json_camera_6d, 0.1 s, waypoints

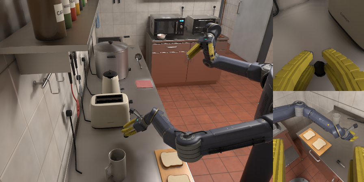R 359 -189 1214, -47 78 -42, -77 -14 62, 110. L -72 246 1307, -75 44 50, 28 -48 83, 15. Camera 945, 0 -87 -50
{"right": {"position": [0.359, -0.189, 1.214], "rotation": [-0.423, -0.616, -0.665, -0.775, -0.135, 0.618], "gripper": 0.110}, "left": {"position": [-0.072, 0.246, 1.307], "rotation": [-0.605, -0.761, -0.235, 0.276, -0.477, 0.835], "gripper": 0.015}}

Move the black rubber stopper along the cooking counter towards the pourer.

{"right": {"position": [0.325, -0.128, 1.253], "rotation": [-0.346, -0.517, -0.783, -0.870, -0.137, 0.474], "gripper": 0.110}, "left": {"position": [-0.018, 0.263, 1.301], "rotation": [-0.626, -0.723, -0.293, 0.159, -0.486, 0.859], "gripper": 0.011}}
